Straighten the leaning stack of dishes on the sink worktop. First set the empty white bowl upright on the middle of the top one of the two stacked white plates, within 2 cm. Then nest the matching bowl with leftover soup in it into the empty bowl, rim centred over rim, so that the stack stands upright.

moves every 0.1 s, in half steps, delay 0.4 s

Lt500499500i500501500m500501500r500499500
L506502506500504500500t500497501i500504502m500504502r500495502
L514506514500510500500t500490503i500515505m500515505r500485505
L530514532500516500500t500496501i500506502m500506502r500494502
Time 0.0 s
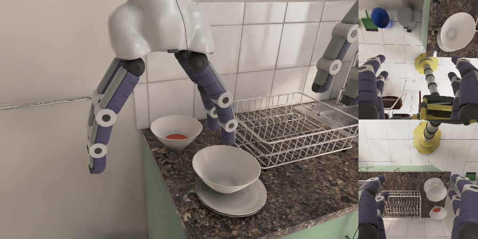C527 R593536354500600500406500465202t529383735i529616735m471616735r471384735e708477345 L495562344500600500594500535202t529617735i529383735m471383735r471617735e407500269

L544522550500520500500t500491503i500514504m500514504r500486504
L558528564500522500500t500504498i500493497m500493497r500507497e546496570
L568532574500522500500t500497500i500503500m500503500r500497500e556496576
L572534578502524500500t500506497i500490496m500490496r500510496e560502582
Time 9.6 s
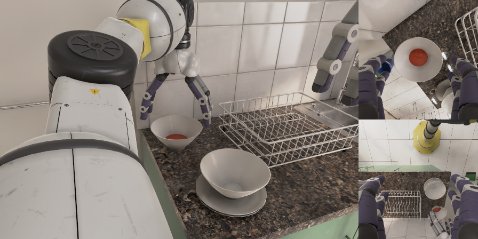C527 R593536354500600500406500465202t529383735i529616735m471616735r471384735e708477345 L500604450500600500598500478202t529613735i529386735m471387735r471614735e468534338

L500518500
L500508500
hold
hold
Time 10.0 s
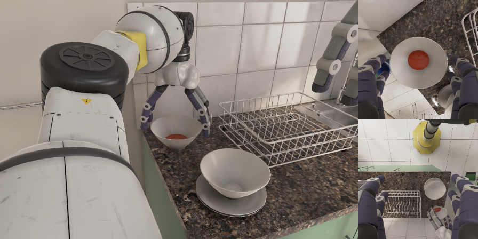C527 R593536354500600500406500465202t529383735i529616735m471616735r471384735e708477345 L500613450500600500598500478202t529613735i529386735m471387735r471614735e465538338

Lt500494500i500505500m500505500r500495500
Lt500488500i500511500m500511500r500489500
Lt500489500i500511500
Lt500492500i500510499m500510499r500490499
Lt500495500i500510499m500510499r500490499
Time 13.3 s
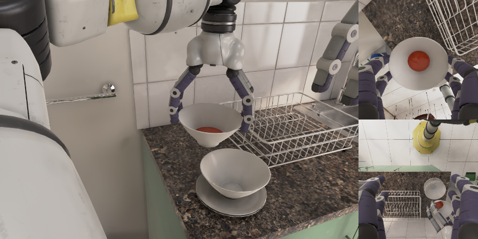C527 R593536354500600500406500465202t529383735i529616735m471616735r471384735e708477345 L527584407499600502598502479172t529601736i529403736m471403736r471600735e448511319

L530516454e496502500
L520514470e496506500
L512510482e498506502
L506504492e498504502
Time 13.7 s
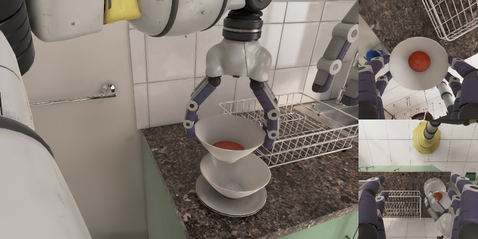C527 R593536354500600500406500465202t529383735i529616735m471616735r471384735e708477345 L537586391499600502598502478172t529601736i529403736m471403736r471600735e445508317

hold
hold
hold
L500506500
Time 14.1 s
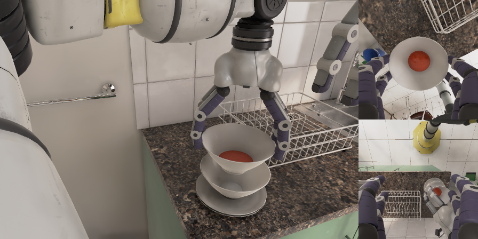C527 R593536354500600500406500465202t529383735i529616735m471616735r471384735e708477345 L540589386499600500598501478172t529601736i529403736m471403736r471600735e445509317

L500516500
L500528500
L500532500
L500534500
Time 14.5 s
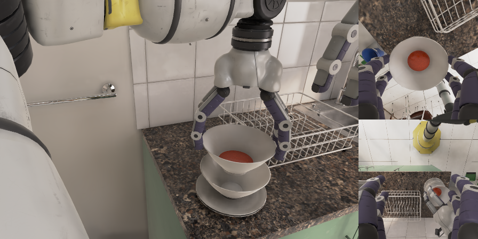C527 R593536354500600500406500465202t529383735i529616735m471616735r471384735e708477345 L540589386500600500598500478172t529601736i529403736m471403736r471600735e445509317

L500530500
L500528500
L500526500
L500522500e496506500
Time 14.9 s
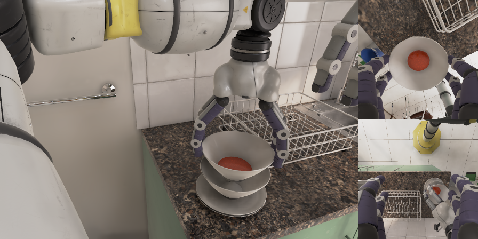C527 R593536354500600500406500465202t529383735i529616735m471616735r471384735e708477345 L540596386500600500598500478172t529601736i529403736m471403736r471600735e444513318

L500518500e498502500
L500514498
L500512498
L500510500
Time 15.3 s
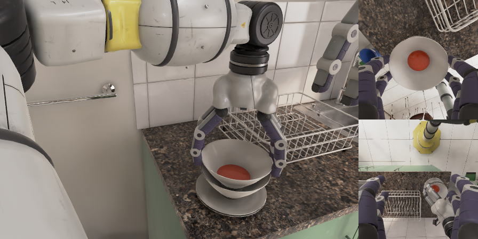C527 R593536354500600500406500465202t529383735i529616735m471616735r471384735e708477345 L540603386500600500598500478172t529601736i529403736m471403736r471600735e443515319

L500506500
L500504500
L500504500
hold
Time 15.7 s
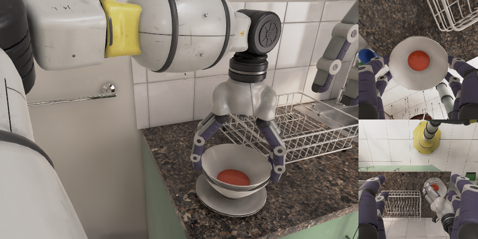C527 R593536354500600500406500465202t529383735i529616735m471616735r471384735e708477345 L540606386500600500598500478172t529601736i529403736m471403736r471600735e443516320

hold
L500506500t500495501i500509501m500509501r500489502
L500504500t500501500i500500501m500500501r500500501
Lt500502500i500498500m500498500r500502500
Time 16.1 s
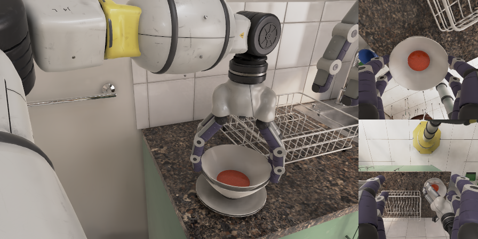C527 R593536354500600500406500465202t529383735i529616735m471616735r471384735e708477345 L540606386500600500598500478172t529601736i529403736m471403736r471600735e443517320

L500502500t500504500i500496500m500496500r500504500
L500500500t500505501i500489500m500489500r500510500
L500496500t500514499i500482499m500483499r500515499
L500488500i500487499r500511499
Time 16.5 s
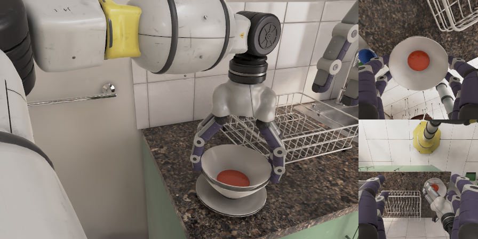C527 R593536354500600500406500465202t529383735i529616735m471616735r471384735e708477345 L540607386500600500598500478176t530603736i529401736m471401736r471602735e443517320

L500476500t500507498
L500456500t500501499
L498434498
L492416492e502460478
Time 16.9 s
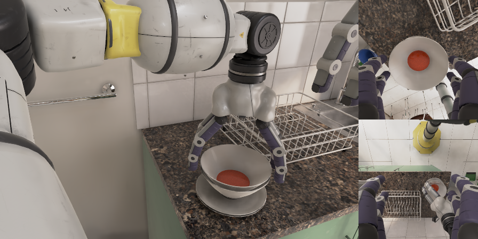C527 R593536354500600500406500465202t529383735i529616735m471616735r471384735e708477345 L540606386500600500598500478202t530616735i529384735m471385735r471616734e443516320

L480408484e494456470
L464414474e478462462
L452426464
L448442458
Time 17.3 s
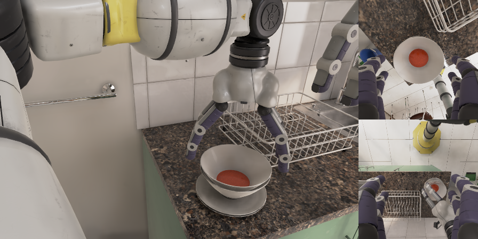C527 R593536354500600500406500465202t529383735i529616735m471616735r471384735e708477345 L539593386500600500598500478202t530617734i529384735m471383735r471617734e443511317

L450456462
L464472472
L478484484
L490494492
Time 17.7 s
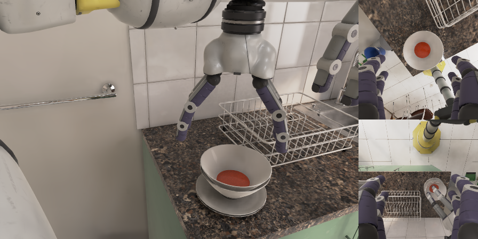C527 R593536354500600500406500465202t529383735i529616735m471616735r471384735e708477345 L530577379501600501598500478202t530617734i529384735m471383735r471617734e436505308

hold
hold
hold
hold
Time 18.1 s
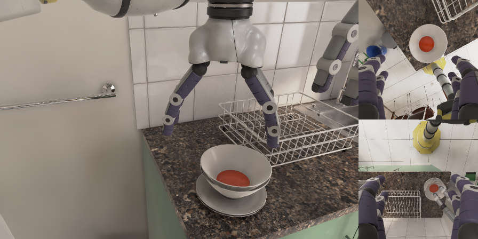C527 R593536354500600500406500465202t529383735i529616735m471616735r471384735e708477345 L525572375501600501598499478202t530617734i529384735m471383735r471617734e431504304

hold
hold
hold
hold
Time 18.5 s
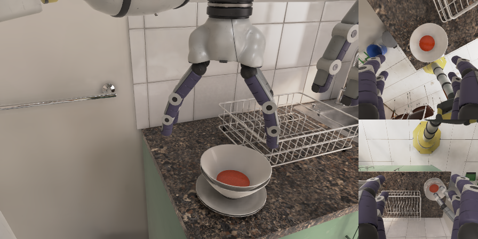C527 R593536354500600500406500465202t529383735i529616735m471616735r471384735e708477345 L525573375500600500598500478202t530617734i529384735m471383735r471617734e432504304

hold
hold
hold
hold
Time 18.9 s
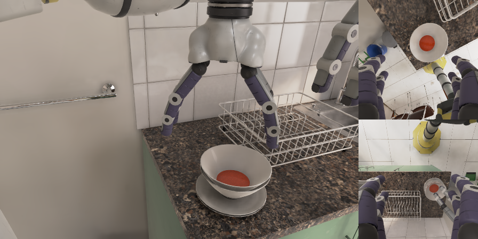C527 R593536354500600500406500465202t529383735i529616735m471616735r471384735e708477345 L525573375500600500598500478202t530617734i529384735m471383735r471617734e432504304

hold
hold
hold
hold
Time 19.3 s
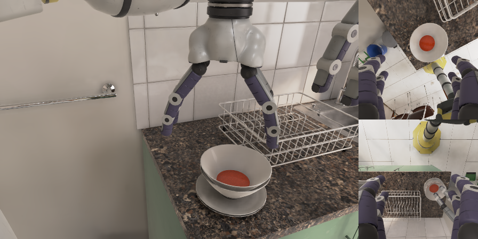C527 R593536354500600500406500465202t529383735i529616735m471616735r471384735e708477345 L525573375500600500598500478202t530617734i529384735m471383735r471617734e432504304

done
